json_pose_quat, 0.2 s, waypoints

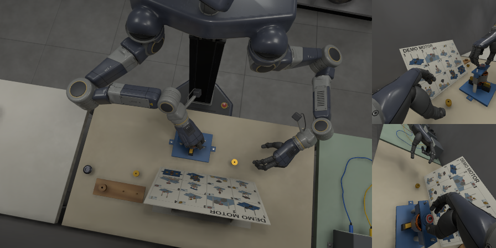R 379 15 1019, 2 -1 -100, 64 77 0, 33, tips 15 23 125, 24 70 125, 6 70 125, -10 40 64, -22 40 56. L 397 286 1012, 6 -62 -78, -89 33 -32, 72, tips 15 -3 125, 23 -90 125, 6 -90 126, -10 -41 66, -21 -39 60. Base. Camera 603 33 2010, -27 -6 -96, -18 98 -1
{"right": {"position": [0.379, 0.015, 1.019], "rotation": [0.010, 0.337, 0.941, -0.004], "gripper": 0.033, "thumb": [0.015, 0.023, 0.125], "index": [0.024, 0.070, 0.125], "middle": [0.006, 0.070, 0.125], "ring": [-0.010, 0.040, 0.064], "little": [-0.022, 0.040, 0.056]}, "left": {"position": [0.397, 0.286, 1.012], "rotation": [0.149, 0.499, -0.801, 0.295], "gripper": 0.072, "thumb": [0.015, -0.003, 0.125], "index": [0.023, -0.090, 0.125], "middle": [0.006, -0.090, 0.126], "ring": [-0.010, -0.041, 0.066], "little": [-0.021, -0.039, 0.060]}, "base": [0.000, 0.000, 0.000]}

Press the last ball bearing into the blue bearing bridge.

{"right": {"position": [0.379, 0.014, 1.019], "gripper": 0.021, "thumb": [0.015, 0.032, 0.125], "index": [0.024, 0.062, 0.125], "middle": [0.006, 0.062, 0.125], "ring": [-0.010, 0.040, 0.066], "little": [-0.022, 0.039, 0.060]}, "left": {"thumb": [0.015, -0.002, 0.125]}}
